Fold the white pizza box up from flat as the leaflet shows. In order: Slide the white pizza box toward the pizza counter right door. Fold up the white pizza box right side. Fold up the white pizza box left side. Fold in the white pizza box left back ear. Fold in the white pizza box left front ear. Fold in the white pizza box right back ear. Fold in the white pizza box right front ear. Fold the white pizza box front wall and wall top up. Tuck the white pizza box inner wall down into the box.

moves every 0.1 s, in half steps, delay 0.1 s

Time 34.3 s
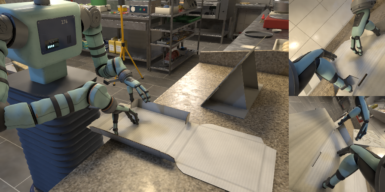C527 R481628430522596482568498574080t511488602i518589604m503590605e394586383 L495617461532590469437545563081t514512603i518412604m503411605e442614553

L539504501t500498501e531494501
L530504504t499497501e521496504
L514502501e508498502
Le501500502
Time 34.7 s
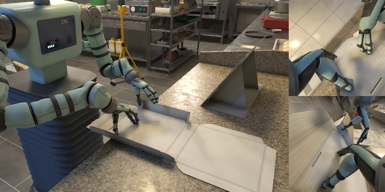C527 R481628430522596482568498574080t511488602i518589604m503590605e394586383 L502617461532590469436544562081t514510603i518412604m503411605e446613553

Ri502498500
Lt498499500
hold
Ri502498500 Lt498500500
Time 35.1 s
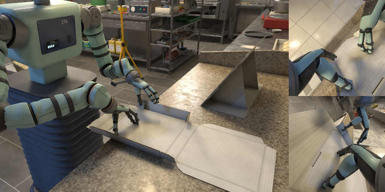C527 R481628430522596482568498574080t511488602i518588604m503590605e394586383 L502618461532590469436545562081t513510603i518412604m503411605e446613553

Ri502498500 L503502501
Ri502498500
Ri502499500
Ri502499500
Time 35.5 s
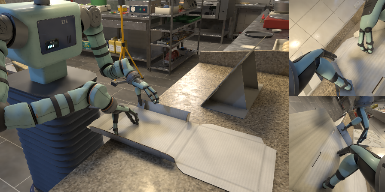C527 R481628430522596482568498574080t511488602i518588604m503590605e394586383 L502618461532590469436545562081t513510604i518412604m503411605e446613553

Ri502500499 Lt499501499
Ri502500499
Ri502501499 L500492496500502500500
Rt507510503i502501499 L492478491500506500500
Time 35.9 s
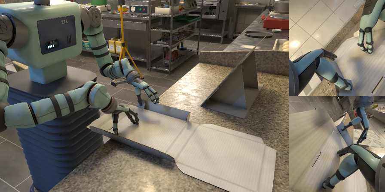C527 R481628430522596482568498574080t511488602i518589604m503590605e394586383 L502617461532590469436545563081t512510603i518412604m503411605e446613553

Ri502501499 L490466487502514503500t500490502i500505501m500505500
Ri502502499 L495460487507522505500i500505501m500510500
Rt507510502i502502498 L503466489512528505500i500504500m500505500
Rt507509502i502503498 L510478494516530505500i500500499m500505500
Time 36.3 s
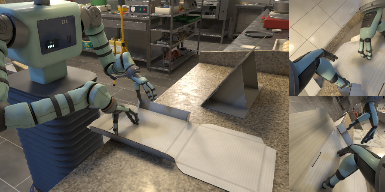C527 R481628430522596482568498574080t511488602i518589604m503589605e394586383 L500610458525592469445540574070t512502605i517420607m503418605e456611552

Ri502503498 L519490496520530503500i500498499
Ri502503498 L521498497521528500500i500497498
Rt506507501i502503498 L524502498521528500500i500497498
Ri502503498m500500501 L524504498523528501500i500496498
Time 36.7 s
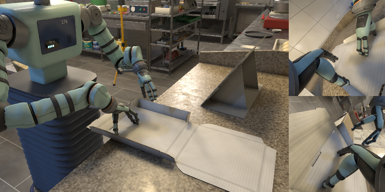C527 R481628430522596482568498574080t511489602i518590604m503590605e394585383 L504609458519596479463527589067t512500605i517421607m503420605e471603553

Ri502503498 L524504498523526501500t500494500m500502500
Rt506506501i502503498 L524504498521526500500t500500499i501493498m500501500
Ri502503498 L524504498521526500500t500501500i501497498
Ri502503497 L524506498522526499500t500503500i500497499
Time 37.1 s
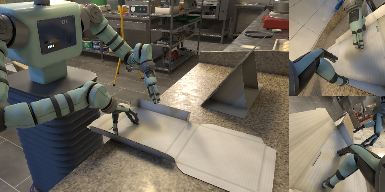C527 R481628430522596482568498574080t511489602i518590604m503590605e394585383 L509611458517598492482511598066t512499604i518419607m503421605e482595551

L524506498522526499500i500498499
Ri501503498 L521506497521526497500i500497498
Ri500501500 L518508495520526495500i500497498
Ri498497502 L515512494522528494500t500497500i500495499m500501500
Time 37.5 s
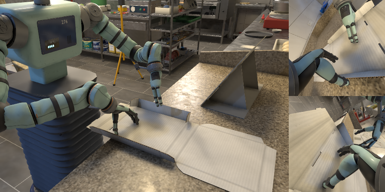C527 R480628430522596482567498574080t511489602i520594601m503590605e394586383 L513613458520598504502495600067t512500605i517421607m503421605e490588547

L514514492521528493500t501485501i500502501m500505500
Ri499496502 L511516491520526491500t500501500i500497498m500499500
L508518491519526489500m500498500
Ri500497501m501500500 L507518489519526489500i500499498
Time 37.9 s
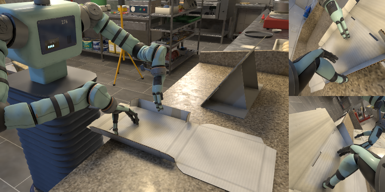C527 R481628430522596482567498574080t511489602i518591603m503590605e394586383 L516617457528595514522479595064t513497605i517419606m503422605e493584540

L506522490516522491500i500502500
Ri500497501 L500528491i500502500
Ri499496501 L494528490
L490520483
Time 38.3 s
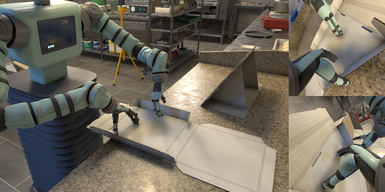C527 R481628430522596482567498574080t511488602i518591603m503590605e394585383 L516622455533592518530471591067t512500605i517421605m503421605e493584536

Rt506507502m501499500 L488512479
Ri500495501 L491508480t501498500
Ri500493502 L493510483t502495501
Rt507508502i500492502 L494512490t502493501
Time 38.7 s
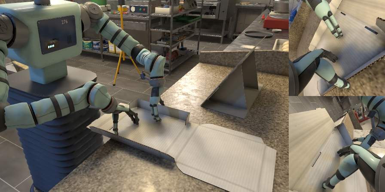C527 R481628430522596482567498574080t511488602i517590603m503589605e394586383 L514624451534592518530471591071t512505604i517422605m503421605e492585533

R500510496i500490503m502500500 L498514497t502493501
R500490496t507509502i500488503 L499516498t502492501i501496500
R505468493506506499500i500487504m501500501 L500518500i502495500
R516446484514516497500t502503501i500496501m499500500 Lt502492501i502493500
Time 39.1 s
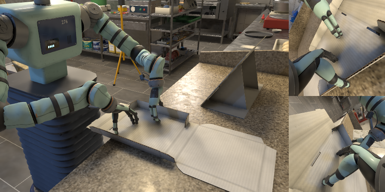C527 R481625430522596484569497573076t517495603i517579606m505589605e394584382 L513625450533593516530473591068t512504604i516426606m503421605e492585533

R521440477519524496500t497496500i500507499 Lt503491501i503492499
R525442472520528495500t496494500i501510498 Lt503491501i503491499
R530450464518530495500i501508498 Lt503490501i503490499
R538464453517530493500 Li503489499
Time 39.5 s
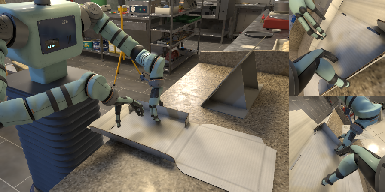C527 R487613424523597493581485556080t514490603i518588605m504589605e394581380 L514625450533593516530473592067t512503604i517425605m503421605e492585533

R545478442516528491500 Lt503490502i504489499
R550488435512528489500 Li504488499
R554494433512530489500i500502499e507516517 Lt503490502
R554496433512532489500 Lt503489501i504487498
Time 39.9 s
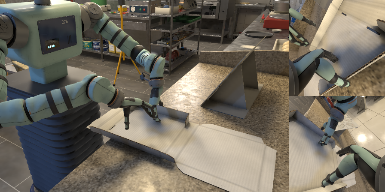C527 R497610411529596498590474535080t513490603i518587605m504589605e395583381 L514625450533593516530474592067t513503604i517425606m503421605e492585533

R554496433512530489500 Lt502488501i504486497
R554496433511530487500 Li504485497
R555496430511532487500
R555498430509532488500 Li505485497
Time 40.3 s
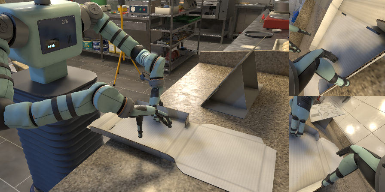C527 R509609396536593499593464511080t513490603i518585605m504589605e400584385 L514625451533593516530474592066t513501604i517424606m503421605e491585533

R557502434507530489500 Lt502489501i505484497
R558514435506532490500
R554520442502532492500 Li505484496
R545520454499526494500 Lt502491501i505484496
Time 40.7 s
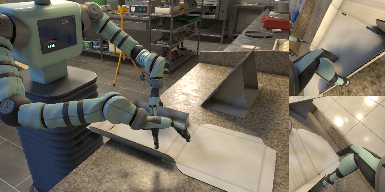C527 R522611382542591495590458487080t513490603i518585605m504589605e410584391 L514625451533593516530474592065t513499605i517423606m503421605e491585533

R532514471497516495500
R514508488
Lt502492501i505484496
R498500497500502500500 Lt502493501
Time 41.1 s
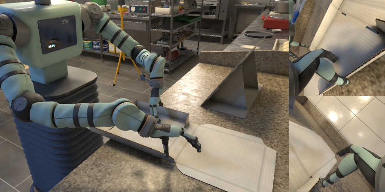C527 R526613378543590491588456482080t513490603i518585605m504589605e414584394 L514625451533593516530474592064t513498605i518422605m503421605e491585533

hold
Lt502495501
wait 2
R498502497 Lt501495500
R497502495 Lt501496500
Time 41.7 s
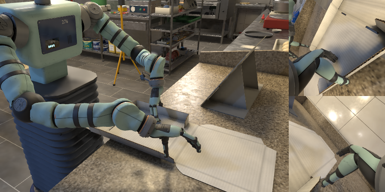C527 R526614378543590491588456481080t513490603i518585605m504589605e414584394 L514625450533593515530474592064t513498605i518421605m503421605e491585533

Li505484497
Lt501497500
hold
R501502497 Lt501498500i506484496
